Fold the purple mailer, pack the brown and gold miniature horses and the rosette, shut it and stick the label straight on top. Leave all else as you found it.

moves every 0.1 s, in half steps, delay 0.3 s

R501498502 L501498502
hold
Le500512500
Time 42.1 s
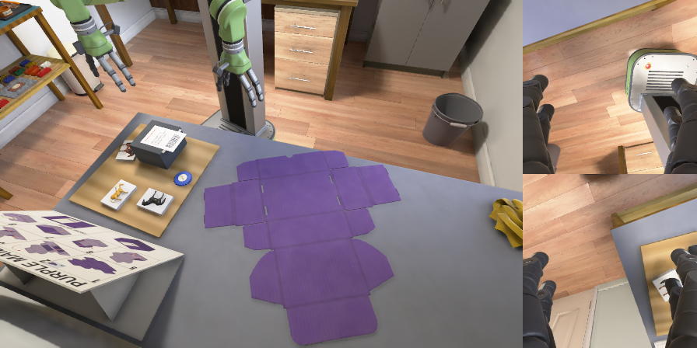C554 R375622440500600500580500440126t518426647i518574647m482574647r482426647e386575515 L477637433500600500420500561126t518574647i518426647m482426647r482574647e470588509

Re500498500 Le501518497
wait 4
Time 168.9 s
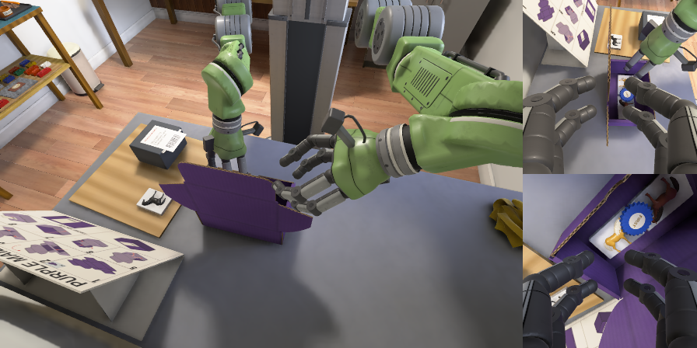C554 R472633344485597479560492421030t519477647i518523646m482523646r482478646e480589431 L509587309427564523527497596030t518523646i518477646m482477646r482523646e564563370

R464500520491434518500
R477500514493458513500m500501500
Ri500501500
R499500503501498502500
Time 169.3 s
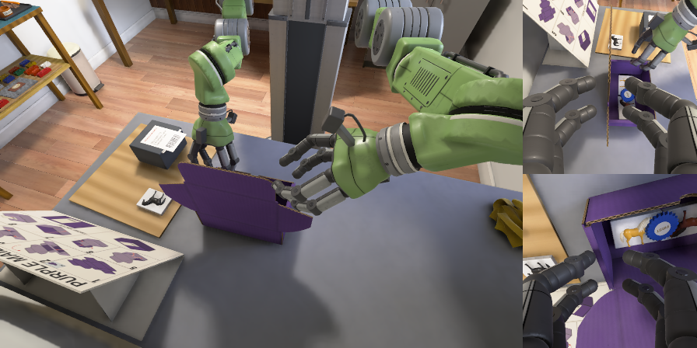C554 R464632348488592464592497461028t519478647i518522646m482522647r482477647e477596443 L509587309427564522527497596030t518523646i518477646m482477646r482523646e564564370

hold
R500502500e500488500 L499500503
R499514498e499494498 L483512507e499494498
R496528495e499498498 L470524512e484518503
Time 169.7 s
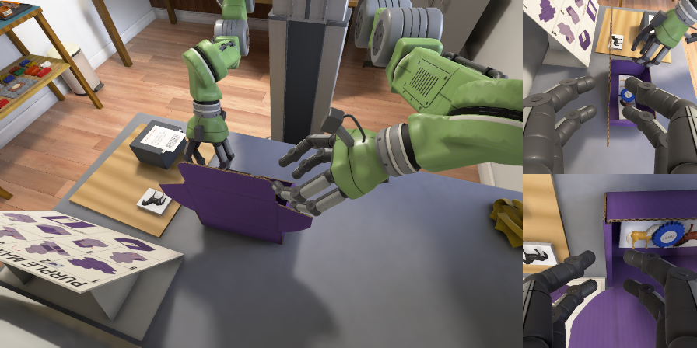C554 R462633349489591461596500473029t519477647i518523646m482523647r482477647e476598447 L509587309427564522527497596030t518523646i518477646m482477646r482523646e564564370

R496536493 L462534514
R495534491 L462530514500500500500
R497534490 L462530514
R498532492 L464528513
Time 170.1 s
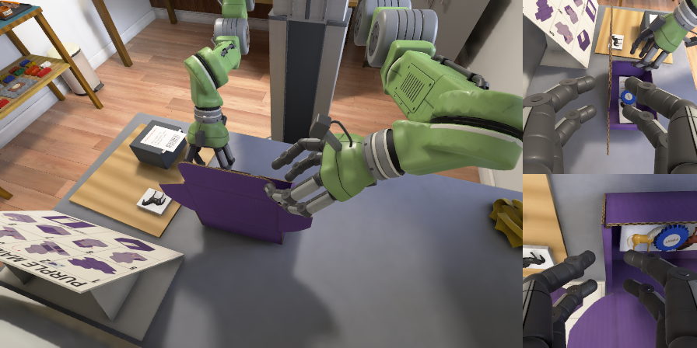C554 R462637347489591461596500473030t519477647i518523646m482523647r482477647e476597447 L505591310427564522527497596030t518523646i518477646m482477646r482523646e562565371

R499520496 L478518509
L494504506500500500500
hold
Rt500503500i500498500m500497500r500503500 L501498504t500498500i500502500m500502500r500498500
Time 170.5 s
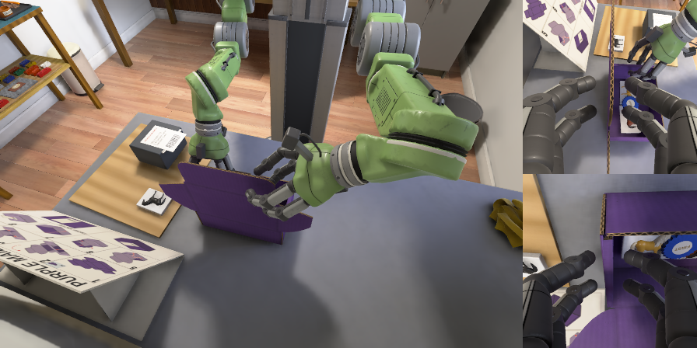C554 R461644345489592461596500473030t519477647i518523646m482523647r482477647e476599446 L497597312427564523527497596030t518523646i518477646m482477646r482523646e558571373

Rt500505500i500496500m500495500r500506500 Lt500495500i500505500m500504500r500495500
Rt500505500i500496500m500495500
Rt500505500i500496500m500495500r500506500 Lt500495500i500505500m500504500r500495500
Rt500505500i500496500m500495500r500506500 Lt500495500i500505500m500504500r500495500
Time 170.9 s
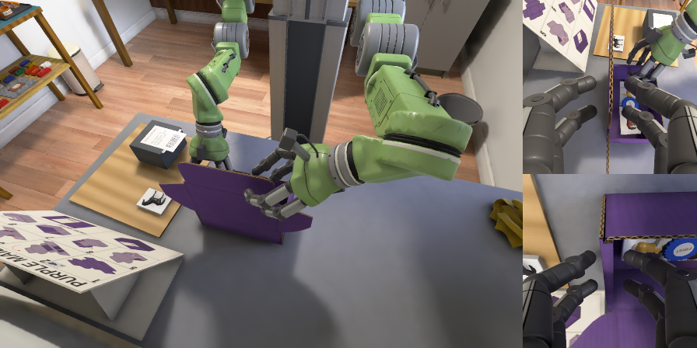C554 R461644345489591461596500473027t519479647i518522646m482521647r482478647e476600446 L497598312427564523527497596027t518522646i518478646m482478646r482522646e558571373

Rt500505500i500496500m500495500r500506500 Lt500495500i500505500m500504500r500495500
Rt500505500i500496500m500495500r500506500 Lt500495500i500505500m500504500r500495500
Rt500504500i500496500m500495500 Lt500495500i500505500m500504500r500495500
Ri500496500 Lt500495500i500505500m500504500r500495500
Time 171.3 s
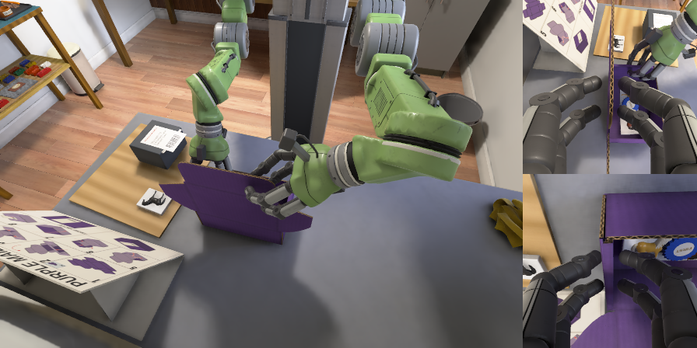C554 R461644345489591461596500473015t519486647i518517646m482515647r482486647e476600446 L497598312427564523527497596014t518515646i518484647m482483646r482516647e558571373

Rt500501500i500495500m500500499r500501499 Lt500495500i500505500m500504500r500495500
Rt500508496i500490496m500488495r500513494 Lt500495500i500505500m500504500r500495500
Rt500515493i500482491m500479490r500522489 Lt500501500i500502500m500504500r500495500
Lt500501500i500500499m500504501
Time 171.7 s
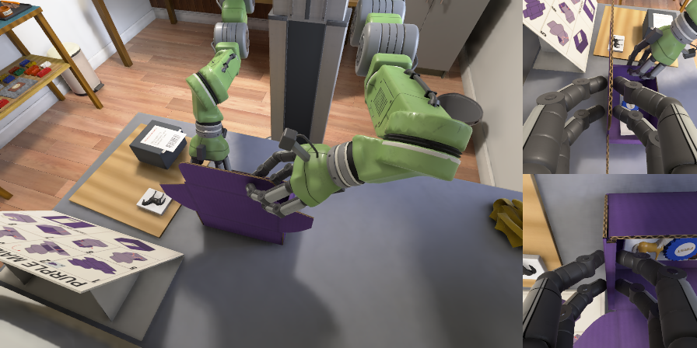C554 R461644345489591461596500473008t519489647i518513647m482512647r482489647e476600446 L497598312427564523527497596002t518509647i518490647m482488646r482510647e558571373

Rt500511495i500486493m500483492r500518492 Lt500494498i500508497m500505498r500494497
Rt500509496i500488495m500485494r500515494 Lt500484493i500522489m500518490r500480489
Rt500508496i500489495m500487494r500514494 Lt500477487i500533480m500530481r500469480
Ri500490496m500487495r500513495 Lt500475485i500536476m500533478r500466477
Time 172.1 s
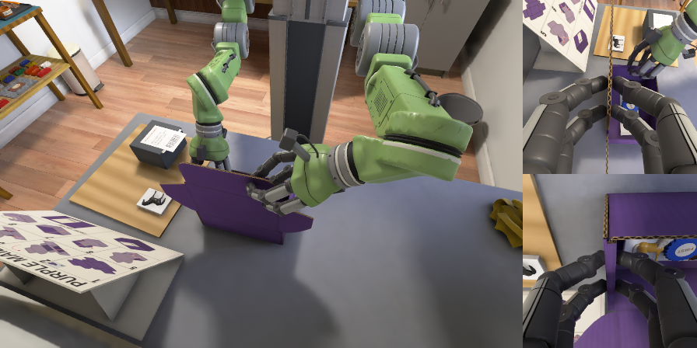C554 R461644345489591461596500473004t519491646i518511646m482511646r482491646e476600446 L497598312427564523527497596001t518508647i518491647m482491647r482507647e558571373

Rt500507497i500491496m500488495r500512495
Lt500476485
hold
Rm500489495
hold
Rr500511495
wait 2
L499496504
hold
Ri500490496m500487495r500512495
L501498502
R499498504 L502500506494500502500
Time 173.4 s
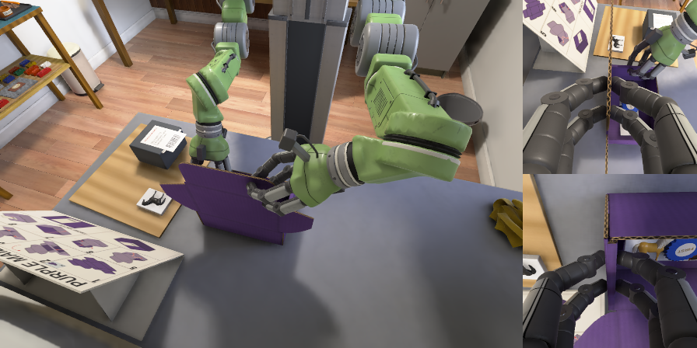C554 R461644345489591461596500473005t519491646i518512646m482512646r482491647e476600446 L497598312427564523527497596000t518505646i518493646m482492646r482505646e558571373

R501498504 L502500512481502506500
R502498506500502500500 L504500518471504509500
R502498506500504500500 L504500518469504510500
R502498506500504500500m500488496 L504500518468504510500
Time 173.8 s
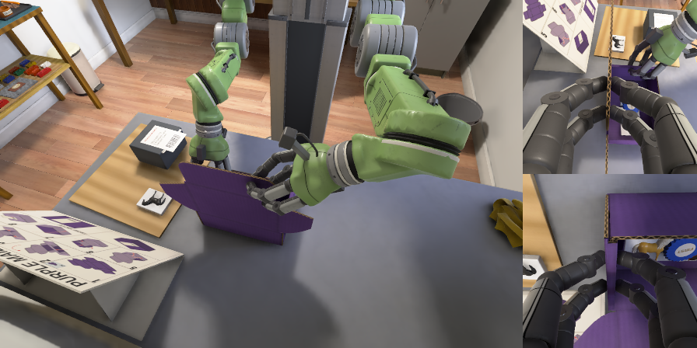C554 R461644345489591461596500473005t519491646i518512646m482511646r482491647e476600446 L496598313426564521527500596000t518505646i518493646m482492646r482505646e558572374

R502498506 L504502518466504511500
R501500504500502500500e499508498 L505504517462504512500e507526523
R501500504500502500500 L506506519456502514500i500536476m500531480r500468478
Rt500505498i500490496m500490496r500511496 L507510523448500516500
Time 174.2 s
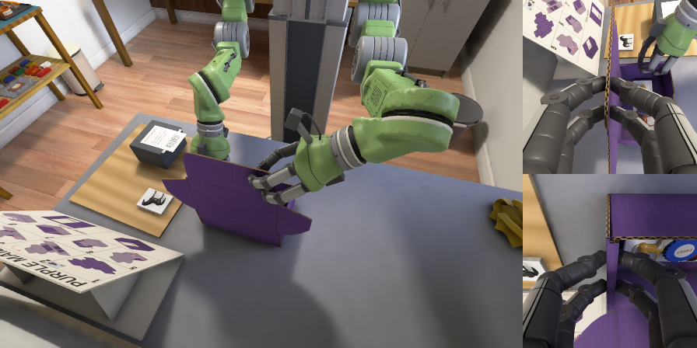C554 R462644346488591461595500470005t519491646i518512646m482511647r482490647e476600446 L497598316422562508529524593000t518505646i518492646m482492646r482505646e560582382

Ri500491496r500510496 L508512525445500517500
Rt500504498 L507516521443500518500
Rr500510496 L505520517441500519500
Rm500491496 L507522515441500519500
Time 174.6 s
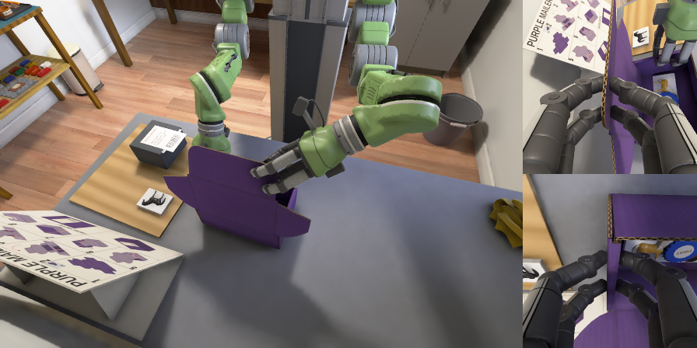C554 R462644346488591461595500469005t519492646i518513646m482511647r482490647e476601446 L498599319416553490525555580000t519504645i518492646m482493645r482506646e563593394

R499498503500500500500 L504526513440500517500t500478487i500537475r500466477
Ri500490496m500490496 L504526511440500517500
L503528510441500519500
R501498502i500489495m500489495r500511495 L502528506441500519500
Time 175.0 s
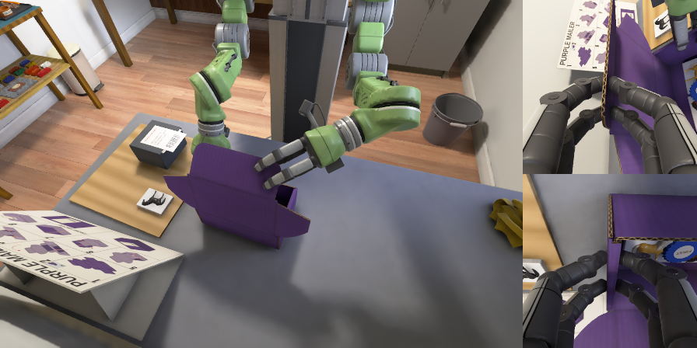C554 R462644346488591461595500469006t519492646i518513646m482511647r482490647e476601446 L499602322410533472515585550000t519504645i518491646m482493646r482506646e567607409

Rt500505498 L501530502441498519500
L500530500441498519500
Ri500489496m500488495r500512495 L499528498443498518500
Rt500506498r500513495 L499528496443498518500
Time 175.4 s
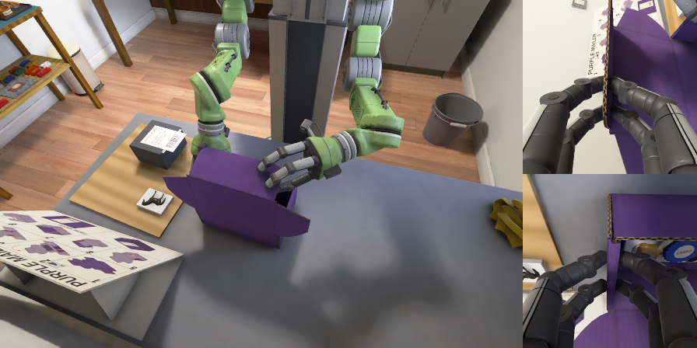C554 R462644346487591461595500469006t519491646i518513646m482511646r482490647e476601446 L499607324407507464503599511000t519504645i518491646m482493646r482506646e569616420

L499528496443498518500i500538474m500530481
Lt500489494i500521489m500516492r500481490
Ri500490496m500489496r500511495 L501496502511498496500t500499500i500501500m500501500r500499500
Rt500503499i500495498m500494498r500506498 L500480508544500486500t500501500i500499500m500499500r500501500
